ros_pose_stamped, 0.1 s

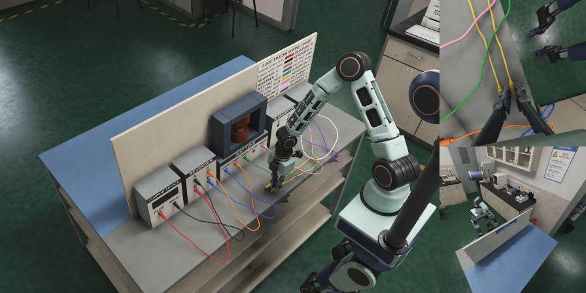R 414 82 854, 1 5 -100, -99 12 0, 11. Base. Camera -149 966 2096, 51 -50 -70, -70 -72 0
pose: {position: {x: 0.4135, y: 0.0824, z: 0.8537}, orientation: {x: -0.661, y: 0.750, z: 0.016, w: 0.021}}
gripper: {position: 0.0107}
base: {forward: 0.0000, left: 0.0000, turn_left: 0.000}

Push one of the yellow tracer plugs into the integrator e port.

pose: {position: {x: 0.4186, y: 0.0747, z: 0.8937}, orientation: {x: -0.625, y: 0.780, z: 0.019, w: 0.021}}
gripper: {position: 0.0000}
base: {forward: 0.0001, left: 0.0000, turn_left: 0.000}
